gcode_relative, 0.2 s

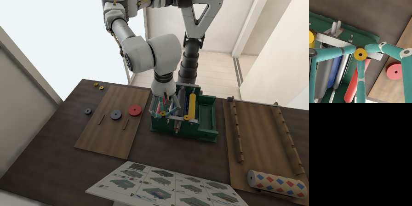R 665 -99 148, 0 0 -100, -18 -98 0, 20, tips 0 -16 199, 14 7 199, -14 9 199. Base. Camera 1005 -40 644, -61 -17 -77, -22 97 -4

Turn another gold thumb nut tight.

G91 G1 X0.0 Y0.0 Z0.0 A-0.3 B-0.4 C-23.0 S4.6
